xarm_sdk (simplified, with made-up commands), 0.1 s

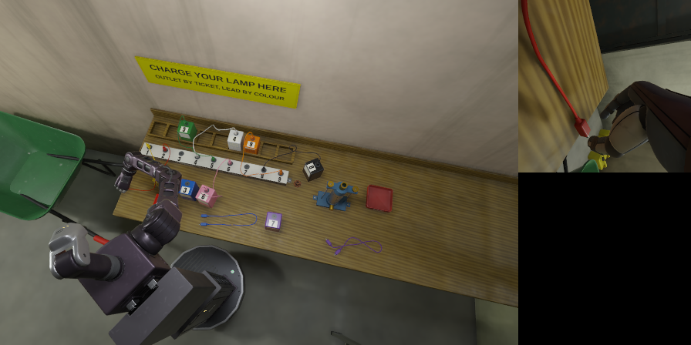R 534 -123 40, 47 33 -82, -58 81 0, 17, tips 12 19 104, 13 60 105, 5 36 62, -8 34 56, -18 33 50. Base. Camera -291 -253 1387, 26 -26 -93, -73 -68 -1
arm.set_servo_cartesian([533.8, -122.9, 39.9, 179.9, 35.0, -144.4])
arm.set_gripper_position(175)
arm.move_thumb(12.4, 18.9, 104.2)
arm.move_index(13.0, 60.0, 105.3)
arm.move_middle(5.0, 36.2, 62.0)
arm.move_ring(-8.3, 34.2, 55.5)
arm.move_little(-17.6, 33.1, 49.9)
base.move(0.0, 0.0, 0.0)

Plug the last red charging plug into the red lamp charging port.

arm.set_servo_cartesian([533.9, -123.1, 38.3, 179.8, 35.0, -144.4])
arm.set_gripper_position(177)
arm.move_thumb(12.3, 19.0, 104.2)
arm.move_index(12.7, 60.1, 105.3)
arm.move_middle(4.7, 36.6, 61.5)
arm.move_little(-18.2, 33.1, 49.1)
base.move(-0.2, 0.1, 0.0)
